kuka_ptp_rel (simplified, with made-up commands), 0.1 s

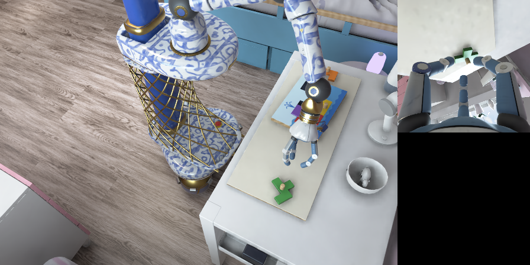R joints -23 71 -43 85 16 30 50, 603 -178 776, 8 -53 -84, 52 -70 49, 42, tips 0 -29 147, 25 15 146, -25 14 147. Torso joints 541. Base. Camera 720 -752 1729, -39 43 -81, 82 57 -10

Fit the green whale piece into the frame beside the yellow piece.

PTP_REL {A1 2.79, A2 0.23, A3 0.61, A4 -1.24, A5 -0.35, A6 -0.55, A7 -1.77}
